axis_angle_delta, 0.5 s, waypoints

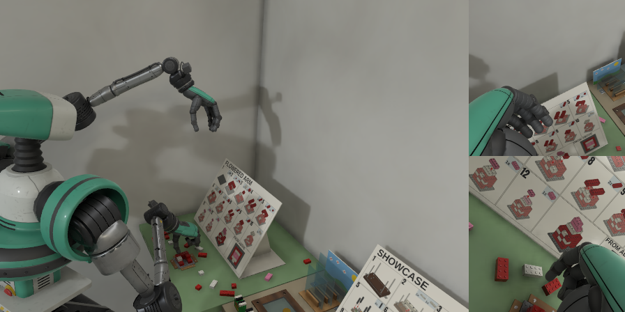R 467 -149 41, 8 -1 -100, 87 -48 8, 39, tips 14 9 124, 15 83 125, 6 44 74, -10 40 66, -22 39 60. L 507 -196 501, -27 -22 -94, -82 57 10, 45, tips 15 -17 124, 21 -77 125, 4 -77 125, -13 -77 122, -28 -80 109. Base. Camera -427 -862 878, 79 47 -38, 52 -85 3

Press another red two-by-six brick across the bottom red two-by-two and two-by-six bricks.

right position: 0.2 -0.5 0.5; rotation: -0.94 0.34 -0.04 0.6; gripper: 3.7; thumb: 0.1 0.2 0.1; index: 0.0 0.0 0.0; middle: 0.0 0.0 0.0; ring: 0.0 0.0 -0.1; little: 0.0 0.0 0.0
left position: 0.3 -0.1 -0.1; rotation: 0.30 0.94 0.14 0.1; gripper: 4.5; thumb: 0.0 0.0 0.0; index: 0.0 0.0 0.0; middle: 0.0 0.0 0.0; little: 0.0 0.0 0.0
base: 0.0 0.0 0.0
